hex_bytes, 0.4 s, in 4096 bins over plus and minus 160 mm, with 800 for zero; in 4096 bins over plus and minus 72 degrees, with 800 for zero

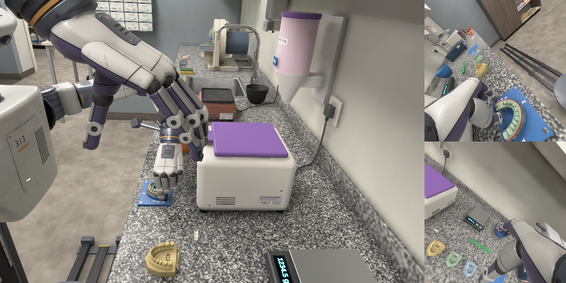R -71 154 293, 0 100 0, 100 0 6, 96, tips 15 -12 123, 21 106 124, 4 106 125, -13 107 122, -28 104 102. L -113 500 647, 0 100 -4, 1 4 100, 11, tips 15 -28 124, 15 -66 126, 7 -42 67, -10 -41 59, -22 -41 54. Camera 529, 2 46 89, 100 -5 0

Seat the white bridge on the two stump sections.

8008008008008008000008008008008008008008008008008008008008008008007FE7F0696800800800E1D80080080080080080080480880B8017F78377FD80E825
